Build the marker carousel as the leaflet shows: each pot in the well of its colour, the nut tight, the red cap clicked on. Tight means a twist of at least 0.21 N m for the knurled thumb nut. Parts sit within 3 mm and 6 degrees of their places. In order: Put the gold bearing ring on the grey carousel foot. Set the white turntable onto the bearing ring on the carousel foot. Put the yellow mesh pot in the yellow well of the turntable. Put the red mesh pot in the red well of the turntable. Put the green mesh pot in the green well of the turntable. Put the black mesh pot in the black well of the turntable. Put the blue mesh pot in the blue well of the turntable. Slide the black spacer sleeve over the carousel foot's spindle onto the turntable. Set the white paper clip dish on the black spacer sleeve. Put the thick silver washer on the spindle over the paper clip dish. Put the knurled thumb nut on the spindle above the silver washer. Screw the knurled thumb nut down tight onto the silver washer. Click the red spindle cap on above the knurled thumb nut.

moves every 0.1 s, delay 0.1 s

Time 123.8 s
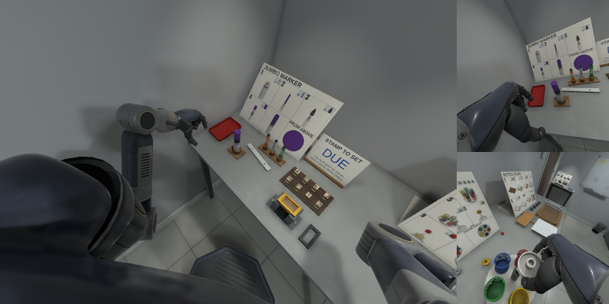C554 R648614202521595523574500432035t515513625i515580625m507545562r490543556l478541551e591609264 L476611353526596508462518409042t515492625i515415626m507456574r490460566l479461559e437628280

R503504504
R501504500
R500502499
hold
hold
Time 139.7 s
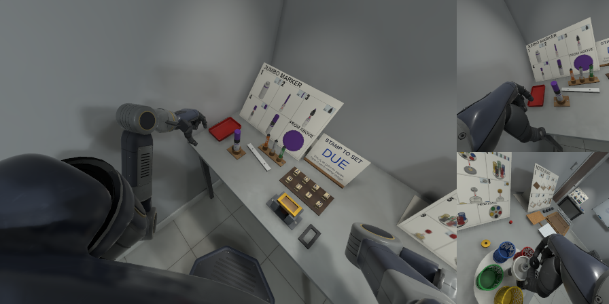C554 R652622206500600500589500454013t517527606i517566608m507544567r490542560l478540554e585613263 L476611353526596508462518409042t515492625i515415626m507456574r490460566l479461559e437628280

R500505499
R500505499
R499505499
R499505499
R499505499
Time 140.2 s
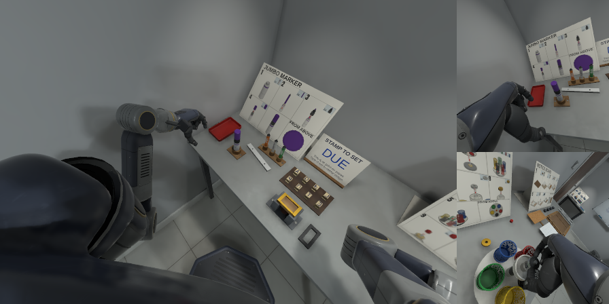C554 R652625206500600500589500454013t517527606i517566608m507544567r490542560l478540554e583614263 L476611353526596508462518409042t515492625i515415626m507456574r490460566l479461559e437628280

R500505500
R500505500
R499505499
R499505499
R499505499
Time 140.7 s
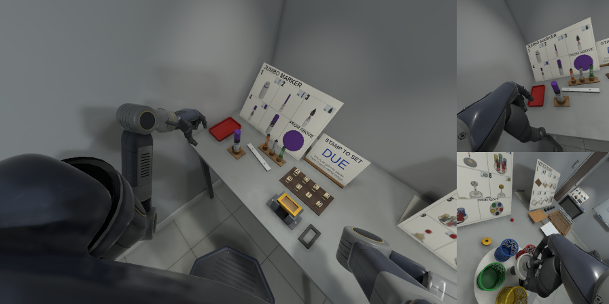C554 R652628206500600500589500454013t517527606i517566608m507544567r490542560l478540554e581616262 L476611353526596508462518409042t515492625i515415626m507456574r490460566l479461559e437628280

R500506500r500500501l501500501
R500506500i501496498r501500500l501500500
R500504500r500500499
R500502500t500502499m500500499
Rt500503499i500496499m500500498r500500498l500501499
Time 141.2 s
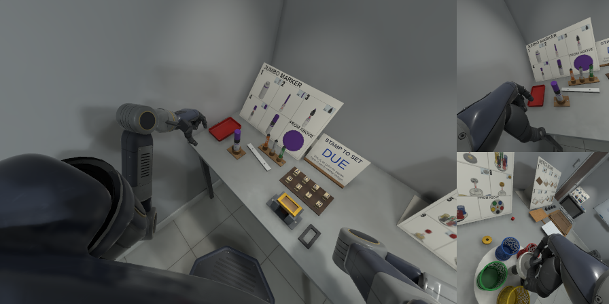C554 R652631206500600500589500454013t517527606i518566607m507544567r490542559l479540554e579617261 L476611353526596508462518409042t515492625i515415626m507456574r490460566l479461559e437628280

Ri500495499r500501498l500501498
Rm500501498r500501498
Ri500496499 L501500500t500497500i499503500
Rt500501500i500499500m500500499r500499500l500500501 L508499500500503501500t500489500i499510500
R500499500t500499500i500501500m500499501r500499501 L517498501500508502500t500496500i500504500m500500499
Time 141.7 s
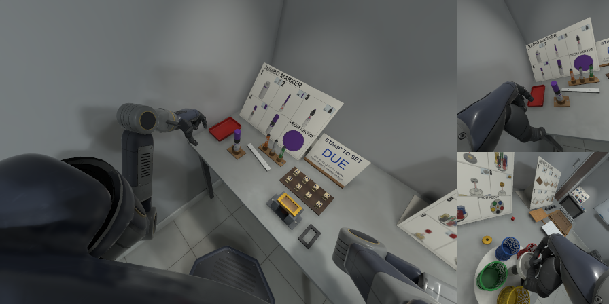C554 R652631206500600500589500454013t517527607i517566608m507545565r490543557l478541552e579617261 L476612353526596508462518409041t515492625i515415626m507456574r490460566l479461559e438628280

Rt500497500i500502500 L527497503499512502500m499500500
R500496500t500496500i500503500 L534497503499514503500t500498500i500503500
R500487501t499495500i499504499 L537496503500515503500
R500476503500499500500i499504500m500500502r500499503l501498503 L537496503500515503500t500496500
R499467516500494499500t500498500m500500503r500498503e515484512 L536496503500515503500t500497499i500504499
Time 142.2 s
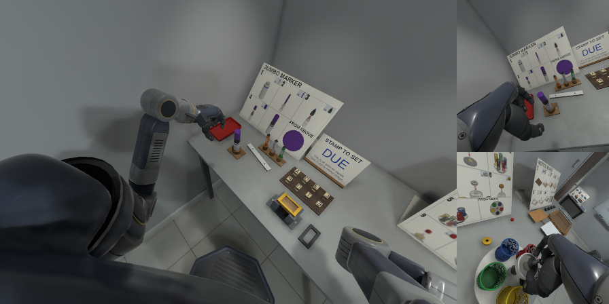C554 R652628206500600500589500454019t517523607i517569607m506544566r490542558l478541553e581616262 L491610354522598502443514419030t515485625i515423626m506456574r490460566l479461559e435623292

R498464529501489498500i500502500m500500506r500498504l500500503e509484515 L536496503500515503500t501491499i501510499m501500498r500500498l500500499
R497472540501484498500i500501500m500500506r500499503l500500503 L536496503501515503500t500499500i500501500m501500500r501500500l500500501
R496483544501482498500l500500502 L535496503501515502500i500498500m500500501r500500501
R497490547502482498500r500500502l500500502 L530497502501513502500
R497493547503482498500r500500502l500500501 L524497501501510501500i500498500
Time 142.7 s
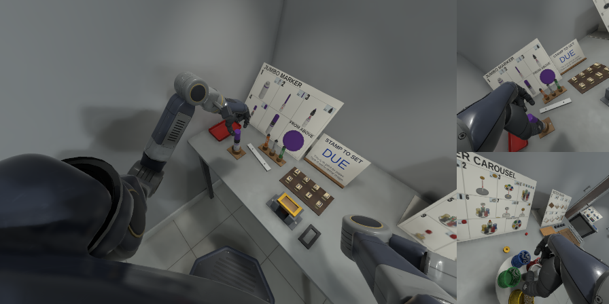C554 R651613226503600502598497478022t517521607i517572608m506544574r490539564l478540558e582611268 L513608356515599496420509441024t515481624i515426625m506457574r490460566l478461560e439614308

R497493546503481498500 L516498500501507501500
R497493546502481499500r500501501 L509498499501504500500
R497493547503481499500r500501501l501499501e489495510
R497493547503482498500e489494510 L500499500500500500500
R498493547503482498500
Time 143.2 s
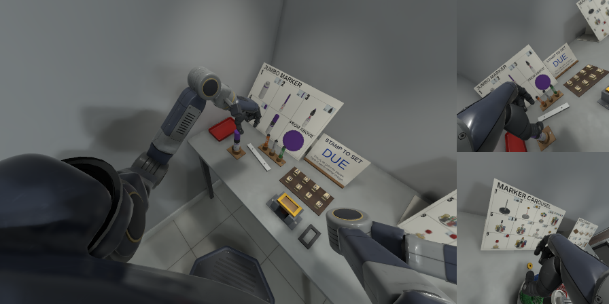C554 R649610252504600508599495513022t517521607i517572608m506544574r490540566l479539559e574611272 L519608357513599496414509449026t515481624i515425625m506457574r490460566l478461560e442610314

R498493546503482499500
R498494538503484500500
R498496529502488499500
R499497519502492499500
R499498512501495500500
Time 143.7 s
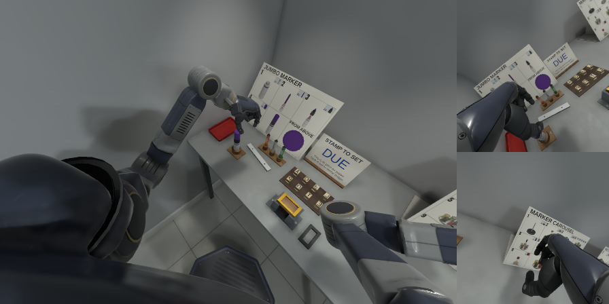C554 R648607273503599512591492540022t517521607i517572608m506544574r490540566l479539560e571608275 L519608357513599496414509449026t515481624i515425625m506457574r490460566l478461560e442610314

hold
hold
R500499499
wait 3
L499500499
Le497498501
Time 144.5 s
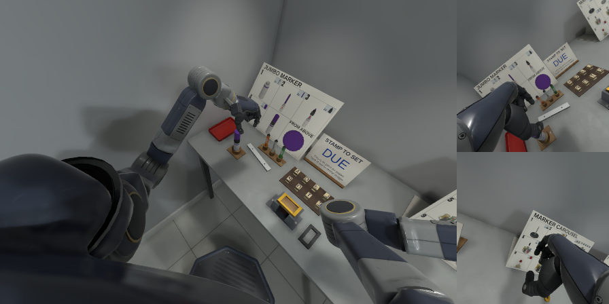C554 R648606276503599513590492543022t517521607i517572608m506544574r490540566l479539560e571608276 L519608357513599496414509449026t515481624i515425625m506457574r490460566l478461560e442610314

hold
L499499499
hold
hold
B500498497
B498493489
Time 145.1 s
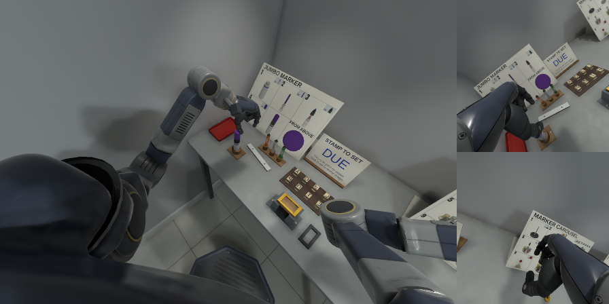C554 R649606276503599513590492543022t517521607i517572608m506544574r490540566l479539560e571608276 L519608357513599496414509449026t515481624i515425625m506457574r490460566l478461560e441610314

B496485477
R502501497501500500500 B494477464
B492469452
B490463443
B489459436
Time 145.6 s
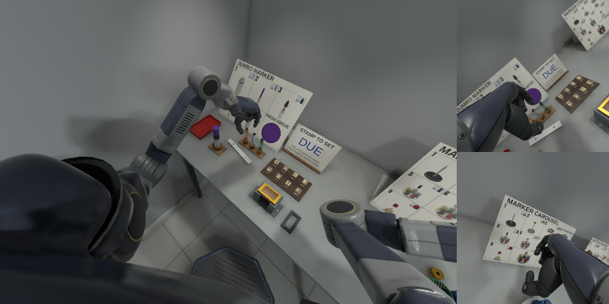C554 R649606275503599513590491542022t517521607i517572608m506544574r490540566l479539560e569608278 L519608356513599495414509449026t515481624i515425625m506457574r490460566l478461560e438610313

B488456430
B487453426
R499499498 B486452424
B486453424
B486454427
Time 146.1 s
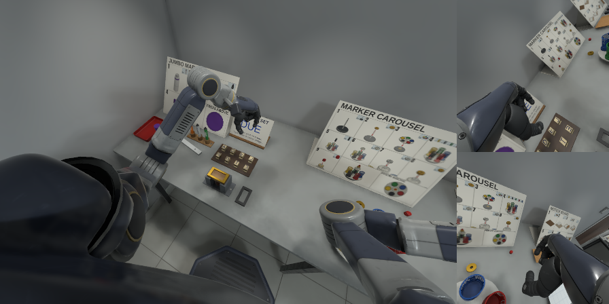C554 R648607275503599513590492543022t517521607i517572608m506544574r490540566l479539560e567608279 L519608356513599495414508449026t515481624i515425625m506457574r490460566l478461560e436610313

B488457432
B490461439
B491467448
B493474459
B495481470
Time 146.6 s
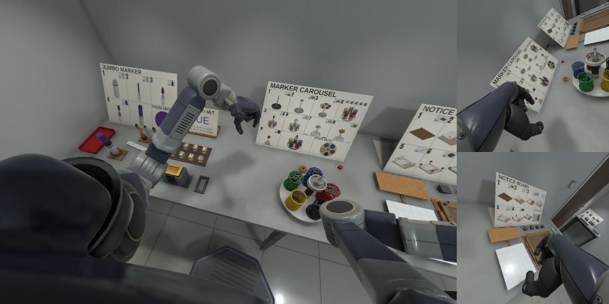C554 R648607276503599514590492543022t517521607i517572608m506544574r490540566l479539560e568608278 L518608357512599496414508449026t515481624i515425625m506457574r490460566l478461560e437610314

B497489482
hold
hold
hold
hold
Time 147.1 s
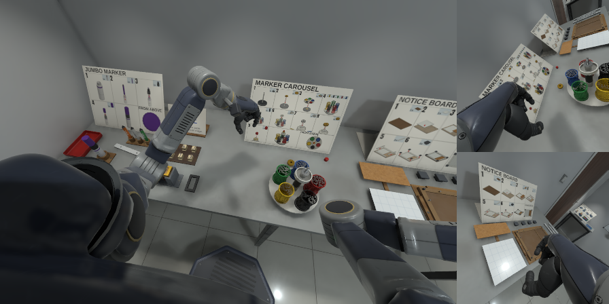C554 R648606276503599514590491543022t517521607i517572608m506544574r490540566l479539560e571608276 L519608357512599496414509449026t515481624i515425625m506457574r490460566l478461560e441610314

hold
hold
hold
hold
L509507500500502501500
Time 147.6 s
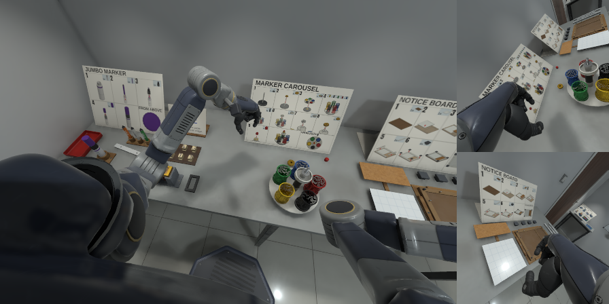C554 R648607276503599513590491543022t517521607i517572608m506544574r490540566l479539560e571608276 L519608357513599496414509449026t515481624i515425625m506457574r490460566l478461560e441610314

L521515499501505501500
L533522499501508502500
L541527500501510502500
L544529500502510502500
L543530499502510502500
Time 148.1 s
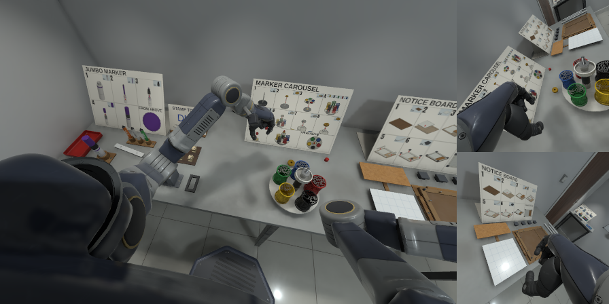C554 R648606276503599513590491543022t517521607i517572608m506544574r490540566l479539560e571608276 L532617357509599495409506459026t515481624i515425625m506457574r490460566l478461560e448609316

L543530499502510502500
L543530499503510502500
L543529499503510502500
L543530500502510502500e533486508
L542531500502510502500
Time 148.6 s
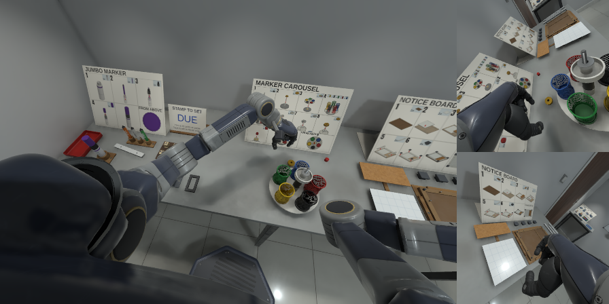C554 R648606276503599513590491543022t517521607i517572608m506544574r490540566l479539560e571608276 L558636357503600497402502479026t515481624i515425625m506457574r490460566l478461560e463606320

L540531500503510501500
L530529500503507500500
L519525500502504500500
L509518499
L502512499
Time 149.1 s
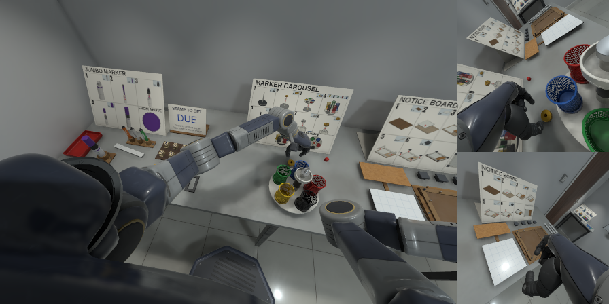C554 R648607276503599513590492543022t517521607i517572608m506544574r490540566l479539560e571608276 L574652358499600500400499493026t515481624i515425625m506457574r490460566l478461560e481600320

L498506500500500499500
L498502500
hold
hold
hold
L499505499
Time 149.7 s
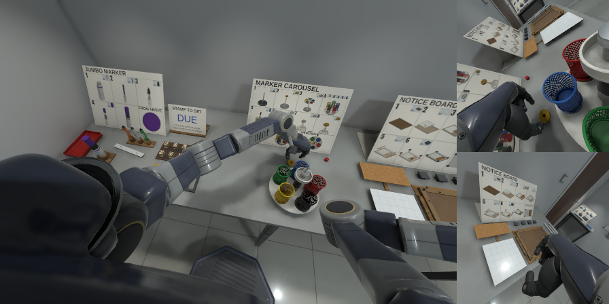C554 R648607276503599513590491543022t517521607i517572608m506544574r490540566l479539560e571608276 L575654358500600500400500493026t515481624i515425625m506457574r490460566l478461560e482601319

L499513499
L499520498
L498523498
L498518499
L499510499
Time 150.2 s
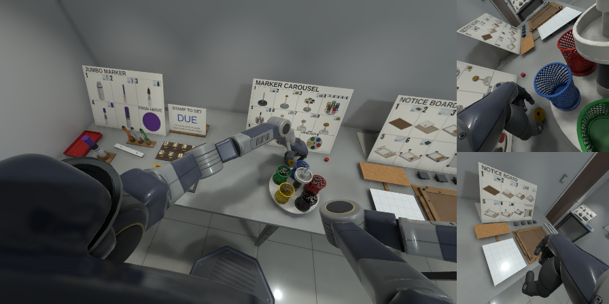C554 R648607276503599513590491543022t517521607i517572608m506544574r490540566l479539560e571608276 L575662357500600500400500493026t515481624i515425625m506457574r490460566l478461560e484602317

L499503499
hold
hold
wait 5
Lt500495500i500505500
hold
